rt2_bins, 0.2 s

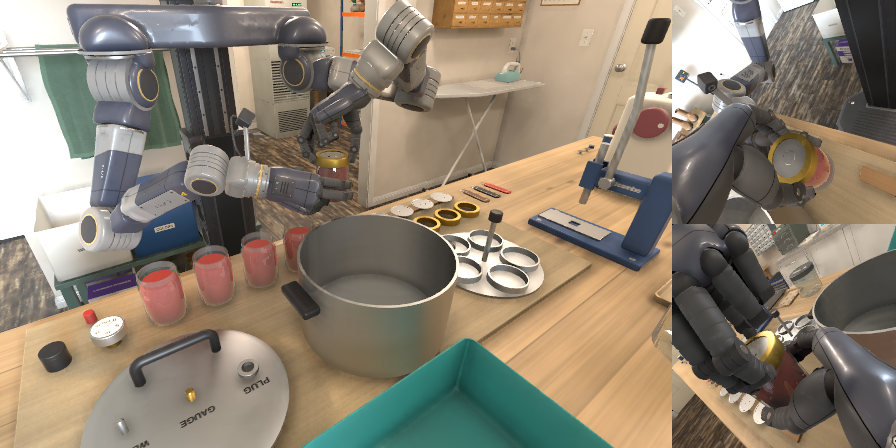R 421 79 162, -25 91 -35, 96 26 0, 56, tips 16 11 124, 23 80 125, 6 82 125, -10 42 56, -22 41 51. L 422 76 222, 0 0 -100, 63 78 0, 57, tips 15 -11 124, 24 -84 125, 6 -82 125, -10 -43 56, -22 -42 51. Base. Camera 966 -279 450, -72 48 -50, 55 83 0

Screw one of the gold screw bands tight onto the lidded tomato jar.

0 128 128 128 128 128 128 146 127 128 128 128 128 128 128 128 128 128 129 127 128 128 128 128 128 128 129 129 101 143 128 128 128 128 128 128 128 128 128 128 128 128 128 128 128 128 128 128
